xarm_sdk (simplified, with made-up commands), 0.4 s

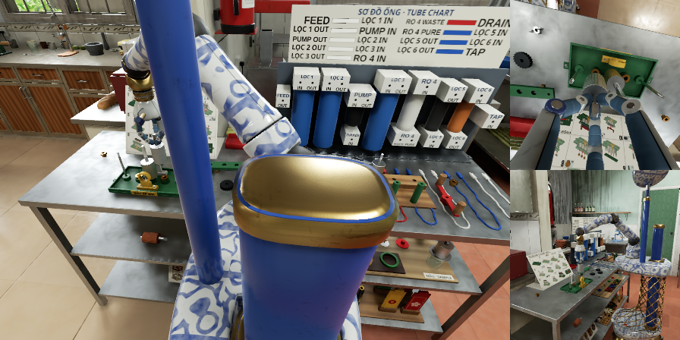R 403 459 195, 0 0 -100, 34 94 1, 6, tips 0 -12 146, 10 5 147, -9 5 146. Base. Camera -346 33 649, 80 8 -59, 10 -99 0
arm.set_servo_cartesian([402.6, 458.6, 195.3, 179.7, 0.1, 160.2])
arm.set_gripper_position(33)
arm.move_thumb(0.0, -11.5, 146.2)
arm.move_index(9.6, 5.3, 146.6)
arm.move_middle(-8.5, 4.8, 146.4)
base.move(0.0, 0.0, 0.0)

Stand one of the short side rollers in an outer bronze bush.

arm.set_servo_cartesian([403.6, 456.8, 162.8, 179.3, 0.2, 160.1])
arm.set_gripper_position(90)
arm.move_thumb(0.0, 8.4, 134.3)
arm.move_index(-15.5, -11.5, 126.6)
arm.move_middle(16.2, -9.9, 126.6)
